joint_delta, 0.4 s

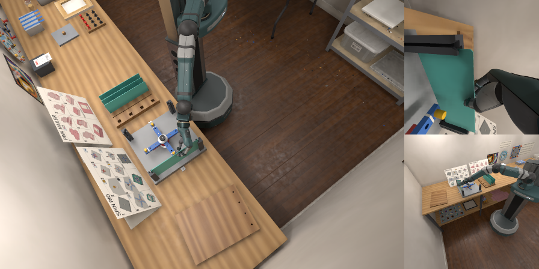R joints 62 72 54 -6 -59, 429 -744 949, -20 -71 -67, 94 -33 6, 0, tips 15 41 124, 24 54 125, 6 54 125. Torso joints 722. Base. Camera 847 -986 2100, -30 31 -90, 82 57 -8

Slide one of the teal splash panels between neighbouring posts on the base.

R500521488490499500t502519492i498490496m499490495 B500500500
